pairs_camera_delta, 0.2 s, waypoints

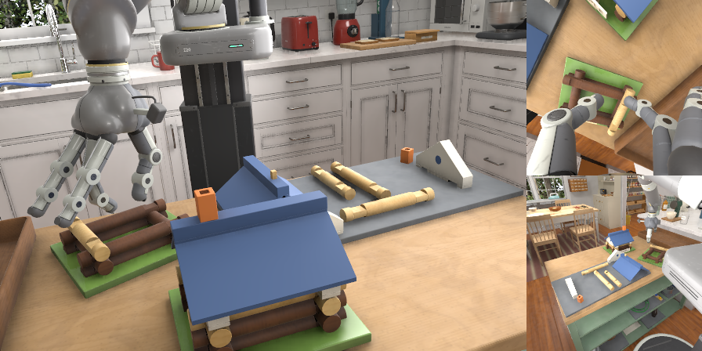R -223 30 715, 2 95 31, -57 27 -78, 34, tips 0 -30 176, 30 122 160, 0 27 178, -30 125 157. Base. Camera 410, -7 -93 -36

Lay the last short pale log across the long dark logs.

position x=+41 y=-27 z=+22 rotation rx=-1.2 ry=-15.3 rz=-6.0 grip=+1 thumb thumb_x=+0 thumb_y=+0 thumb_z=+0 index index_x=+0 index_y=+3 index_z=-3 middle middle_x=+0 middle_y=+1 middle_z=-1 ring ring_x=+0 ring_y=+0 ring_z=+0 | base forward=+0 left=+0 turn_left=+0.0
